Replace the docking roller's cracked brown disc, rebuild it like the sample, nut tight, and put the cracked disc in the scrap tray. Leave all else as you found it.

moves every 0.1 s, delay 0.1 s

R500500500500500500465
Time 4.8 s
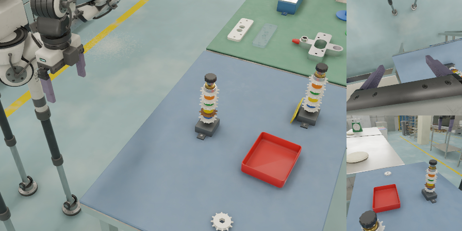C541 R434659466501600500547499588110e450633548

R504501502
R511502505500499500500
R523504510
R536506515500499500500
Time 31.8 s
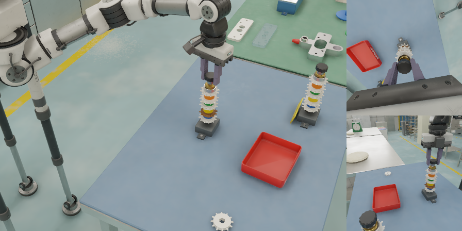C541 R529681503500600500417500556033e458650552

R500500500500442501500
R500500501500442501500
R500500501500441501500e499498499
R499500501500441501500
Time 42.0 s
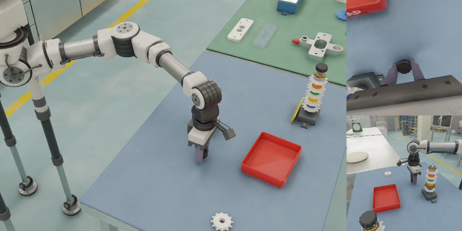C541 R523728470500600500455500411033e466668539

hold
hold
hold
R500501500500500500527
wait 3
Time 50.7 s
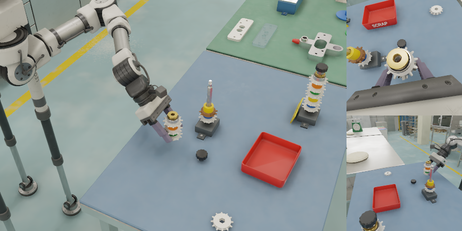C541 R503715479559575470455500411058e444667584

R497524498
R499521500
R500515501
R500509501
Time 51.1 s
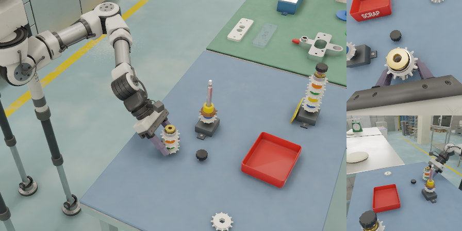C541 R501726478559575470455500411058e446674583

R500503500
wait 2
R500502500
R501501499500500501520
hold
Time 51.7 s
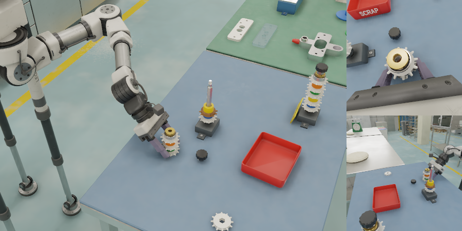C541 R501728478559575470455500411058e446675583

hold
hold
hold
hold
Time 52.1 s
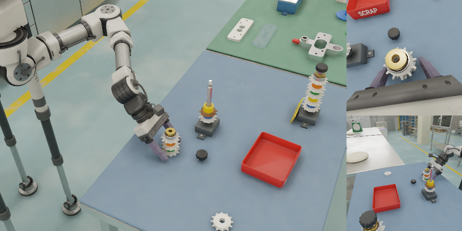C541 R501728477559575470454500411078e446675582

hold
hold
R495497504
R488492507
R478484511e486486513
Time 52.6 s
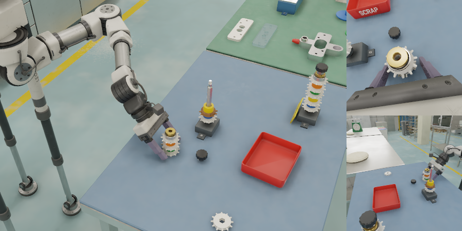C541 R500727479559575470455500411078e446675583

R472480515500500500476
R475483522
R484487528
R497490530
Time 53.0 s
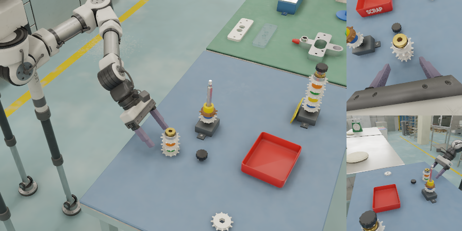C541 R491720486559575470455500411071e438670590

R509489529
R523484525
R533478522
R539474521e494487502
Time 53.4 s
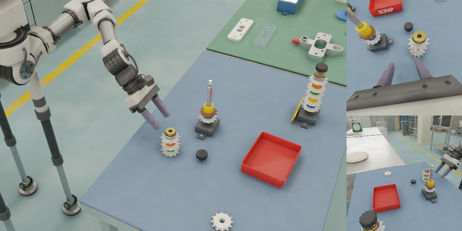C541 R496715497558576470455500411054e428668598

R541472521e497487500
R540472521
R538474519
R529481514
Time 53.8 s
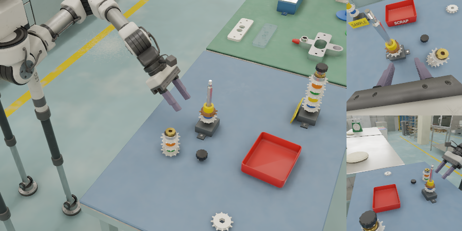C541 R512704506558576470455500411054e426663598

R519488510
R509494505
hold
hold
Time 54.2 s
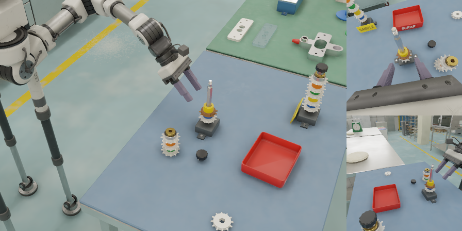C541 R519699509558576470454500411054e428662596

hold
R503502499
R507505497
R514510493
R518514490
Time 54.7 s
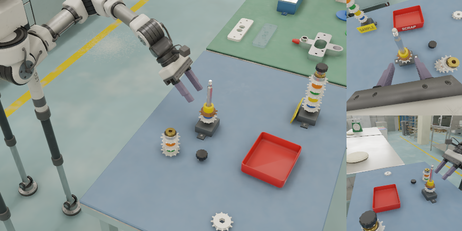C541 R520700509558576470455500411054e429662596

R521516489
R521515489
R516511492
R510507495
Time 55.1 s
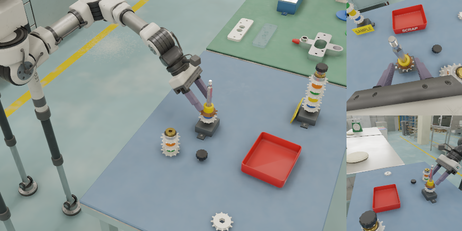C541 R528706504558576470455500411054e436665591

R505504498
hold
R501500499
R500500500500500499460
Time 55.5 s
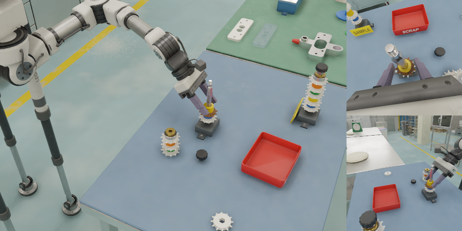C541 R531708503558576470455500411054e438667589

R500500500500500500460
R500500500500500500460
hold
hold
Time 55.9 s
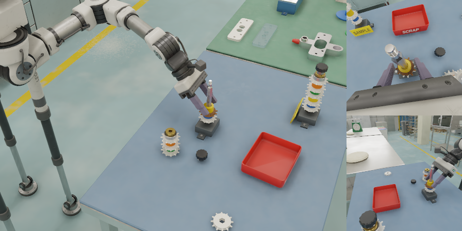C541 R531708503558576470455500411054e438667589

R500500500500500500460
R500500500500500500468
hold
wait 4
R500492500
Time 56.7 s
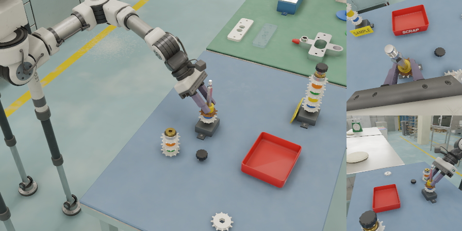C541 R531708503559575470455500411031e438667589

R500483500
R500469501
R500459501
R500451500
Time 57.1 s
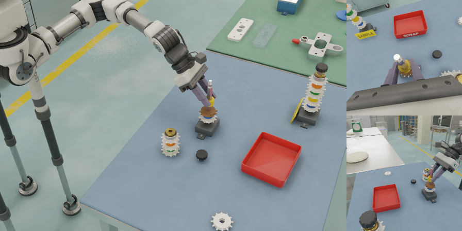C541 R531699503559575470455500411031e438664589

R500451500
R500458500
R499467501
R495477502
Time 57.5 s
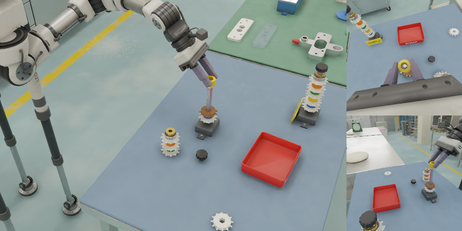C541 R531681503559575470455500411031e437655586

R489485504
R476494506
R465502509
R464515510
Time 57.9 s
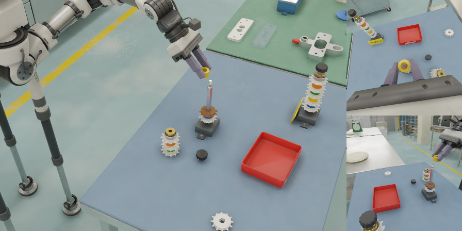C541 R524676505559575470455500411031e434652588

R471529508
R479543505
R485551503
R487554503
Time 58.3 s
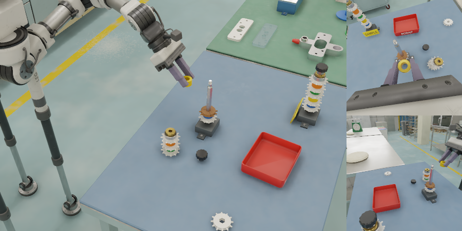C541 R513688508559575470455500411031e425656596

R488554503
R488553503
R489551503
R491544502
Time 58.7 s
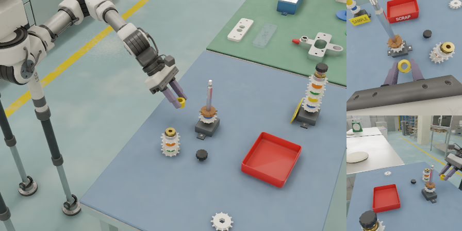C541 R508710509559575470455500411031e423666600

R493537501
R496529501e499513502
R499522500
R500514500
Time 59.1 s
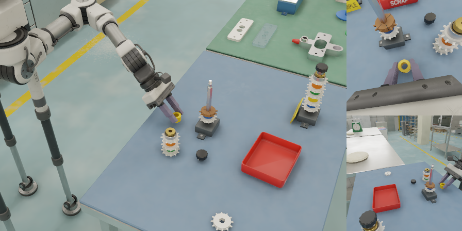C541 R506725510559575470455500411031e422675602

R500509500
hold
hold
hold
R500501499500500500523
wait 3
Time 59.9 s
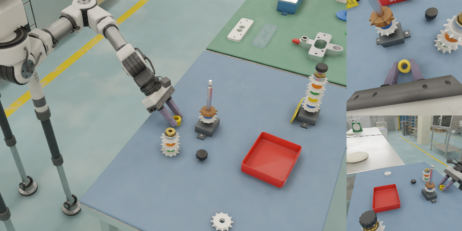C541 R506728509559575470455501411031e422677602

hold
hold
hold
hold
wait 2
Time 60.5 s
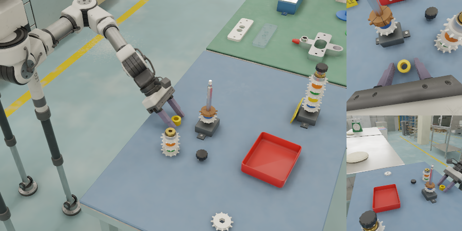C541 R506728509559575470454500411054e422677602

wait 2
R498493501
R497486502
R497478503
R500472503500500500524
